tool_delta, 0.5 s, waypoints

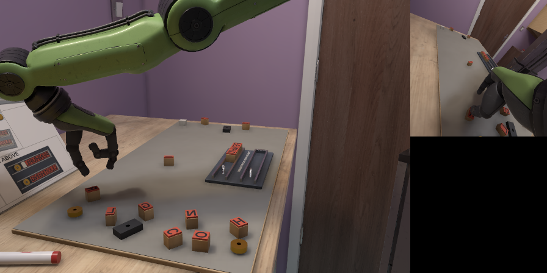R -208 246 615, 2 100 9, 85 -6 52, 19, tips 15 23 124, 15 71 126, 7 43 74, -10 40 66. Base. Camera 320, 0 29 96, 100 0 0

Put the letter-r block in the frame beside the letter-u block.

R502502500500500500501t500500500i500500500m500500499r500500499 B500500534
